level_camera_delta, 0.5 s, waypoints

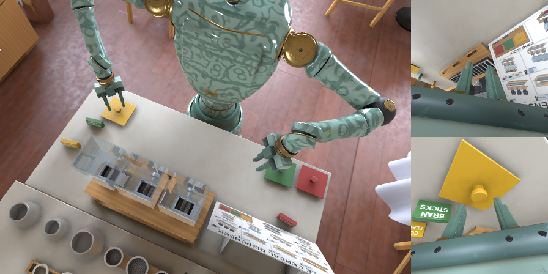R -313 1094 653, 16 91 -39, 92 0 39, 50. L 243 895 327, -40 91 -9, 21 0 -98, 24. Base. Camera 1153, 6 90 43, 100 -7 0

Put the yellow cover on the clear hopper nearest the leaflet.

R501532499500502500500 L500500500 B500500500
